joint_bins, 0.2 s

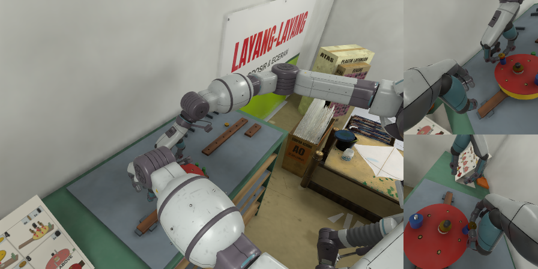R joints 111 13 -89 71 83 -51 4, 850 186 952, -1 1 -100, 57 82 0, 7, tips 20 38 133, 30 75 135, 8 56 87. L joints 107 61 -78 88 85 -57 0, 833 373 1002, -1 0 -100, -89 45 1, 34, tips 21 -31 153, 34 -85 154, 9 -86 154. Torso joints 442. Base. Camera 499 808 1677, 27 -73 -63, -92 -39 7

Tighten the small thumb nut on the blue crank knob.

128 128 128 128 128 128 128 11 127 123 130 127 134 130 128 128 128 128 128 128 128 128 128 128 72 128 128 128 128 128 128 128 128 128 128 128 128 128
